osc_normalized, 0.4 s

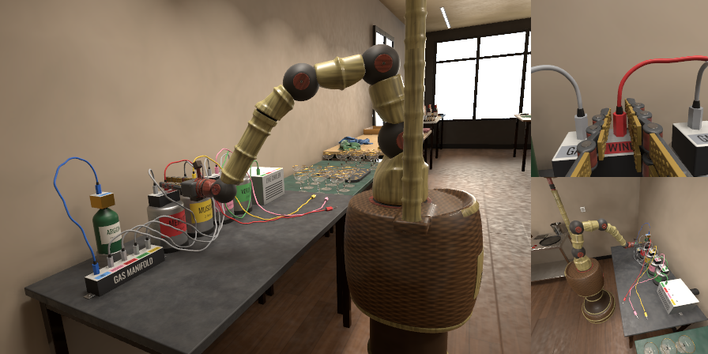R 812 208 996, 100 -8 0, -8 -100 0, 23. Base. Camera -141 1105 1265, 50 -84 -21, -87 -50 -6

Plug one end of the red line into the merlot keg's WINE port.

[-0.281, 0.025, 0.031, -0.042, 0.085, 0.041, 0.65, 0.000, 0.000, 0.000]
